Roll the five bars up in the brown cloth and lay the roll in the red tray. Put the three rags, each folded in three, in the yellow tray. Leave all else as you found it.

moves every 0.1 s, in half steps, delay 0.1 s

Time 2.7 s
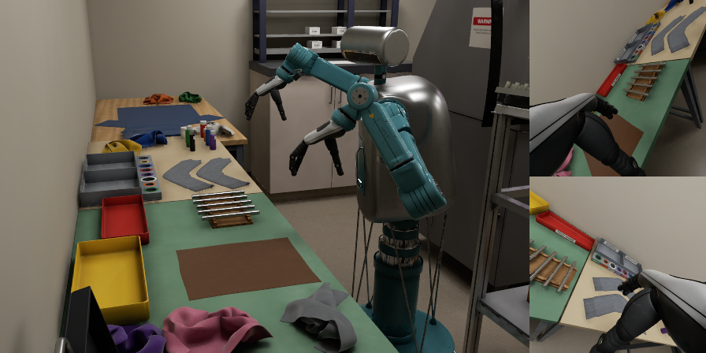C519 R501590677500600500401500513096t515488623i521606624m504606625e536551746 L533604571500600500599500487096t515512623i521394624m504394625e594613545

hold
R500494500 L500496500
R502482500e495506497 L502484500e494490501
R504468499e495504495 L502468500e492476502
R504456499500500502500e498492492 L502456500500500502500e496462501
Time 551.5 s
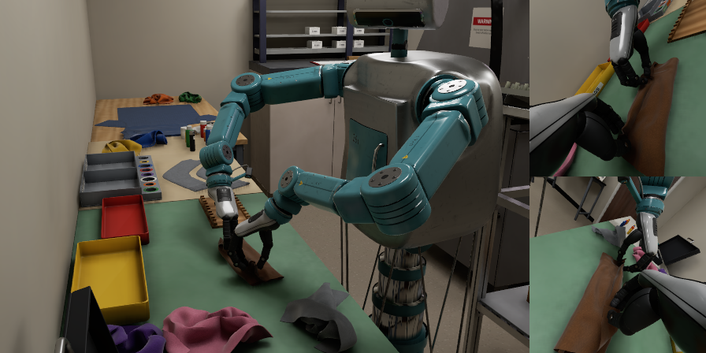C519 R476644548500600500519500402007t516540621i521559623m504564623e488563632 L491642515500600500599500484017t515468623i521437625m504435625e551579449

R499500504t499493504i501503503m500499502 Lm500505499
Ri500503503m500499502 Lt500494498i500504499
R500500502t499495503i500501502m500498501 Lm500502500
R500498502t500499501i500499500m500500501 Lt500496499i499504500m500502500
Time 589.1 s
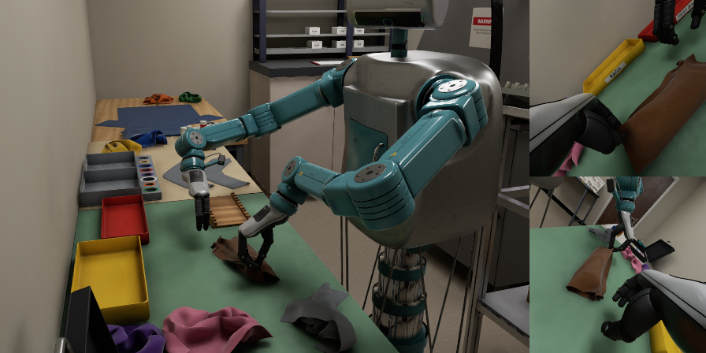C519 R458638566502599489519489402039t515520624i521575625m504574626e499587644 L494640513503600501596497528000t516456622i517442625m504448623e546579453

R500502498500502502500
R501502498500506502500t500498500i500501500m500502499
R507500496502516500500
R511500493504524499500t500498500i500502500m500502500
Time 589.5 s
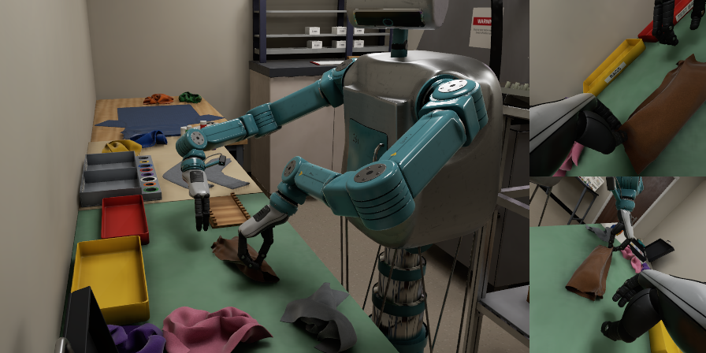C519 R458638565501599489517489402040t515520624i521575625m504574625e499587645 L494640513503600501596497528000t516456622i517442625m504448623e546579453

R512502491504528501500e506494523
R512502491504532501500t500498500i500502500m500502500e506492523
R514502490502534500500e507496519
R514502490502534500500t500497500i500502500m500502500
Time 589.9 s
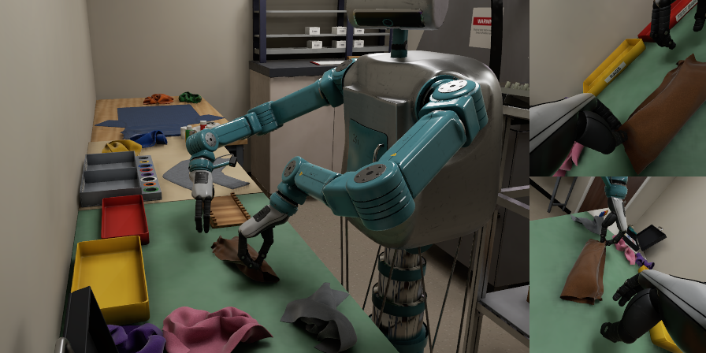C519 R460638564499600493496493400044t515518624i521577625m504577625e500586649 L494640513503600501596497528000t516456622i517442625m504448623e546579453

R516502490504532499500
R514500488504532499500t500497500i500502500m500502500
R514500488502534500500
R514502488501534498500t500498500i500502500m500502500
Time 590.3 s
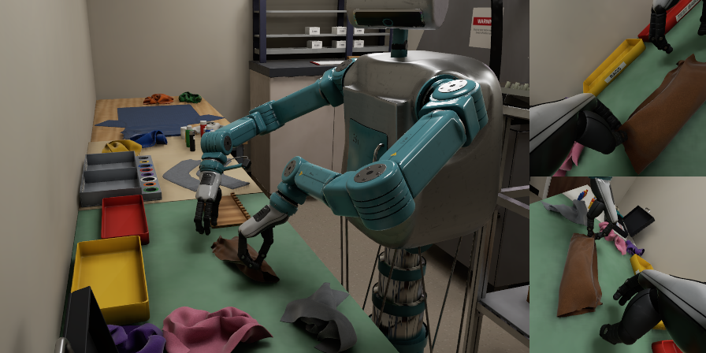C519 R463639562498600496472495404049t515515624i521579625m504579625e501586651 L494640513503600501596497528000t516456622i517442625m504448623e546579453

R514502490503534497500m500502500 L500500500
R514502488503534497500t500498500i500502500m500502500
R512500489504532499500i500502500m500502500
R514500488502532500500t500498500i500503500m500502500
